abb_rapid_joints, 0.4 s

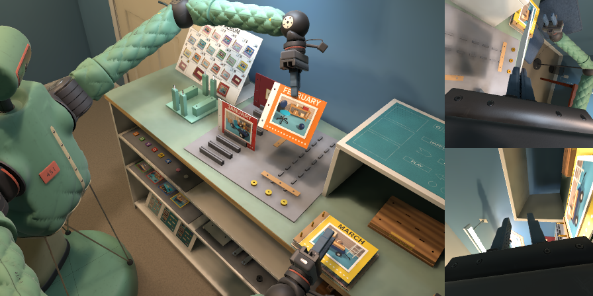R joints 96 41 -112 85 -110 -39 110, 989 -101 943, 49 82 29, 23 20 -95, 31. L joints 122 53 -107 87 -42 70 7, 854 283 1122, 15 -65 -75, -43 -73 54, 1. Torso joints 461. Base. Camera 822 -704 1758, -14 73 -67, 98 20 1
T_ROB_R: MoveAbsJ [95.5,40.6,-111.6,84.9,-110.3,-38.7,110.1], vmax, fine, tool0;
T_ROB_R: g_MoveTo 30.8;
T_ROB_L: MoveAbsJ [122.2,52.5,-107.4,86.5,-42.2,69.6,7.1], vmax, fine, tool0;
T_ROB_L: g_MoveTo 1.0;
Set_torso [460.7];
Set_base [0.0,0.0,0.0];

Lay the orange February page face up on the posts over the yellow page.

T_ROB_R: MoveAbsJ [92.0,37.1,-104.9,85.9,-105.2,-47.5,105.8], vmax, fine, tool0;
T_ROB_L: MoveAbsJ [114.0,45.0,-102.2,78.5,-32.0,65.3,7.0], vmax, fine, tool0;
T_ROB_L: g_MoveTo 0.0;
